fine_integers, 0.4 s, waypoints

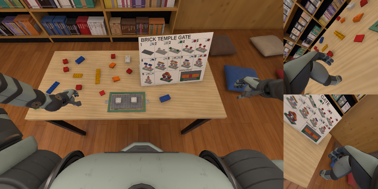R 389 -439 938, 0 1 -100, 98 -18 -1, 44, tips 13 11 104, 18 67 105, 3 68 105, -10 68 102. L 421 378 784, 0 1 -100, -98 -22 -1, 44, tips 12 -11 104, 19 -68 105, 5 -68 105, -8 -34 55. Base. Head 0 62. Camera 116 0 1424, 47 0 -88, 0 -100 0
38858,-43921,93778,-24054,-20096,-5,4437,1291,1071,10446,1764,6749,10534,342,6789,10503,-1040,6816,10226,42056,37843,78441,-24452,19556,44,4441,1239,-1068,10422,1938,-6772,10505,538,-6766,10512,-828,-3356,5548,0,0,0,-14,10822

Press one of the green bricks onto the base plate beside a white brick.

38870,-43932,93758,-24058,-20094,8,4398,1303,1056,10446,1760,6711,10535,342,6808,10507,-1043,6797,10224,41288,53021,78669,-25427,18452,149,4507,1246,-1078,10424,1938,-6763,10507,535,-6772,10508,-836,-3343,5496,7,14,1,-15,10816
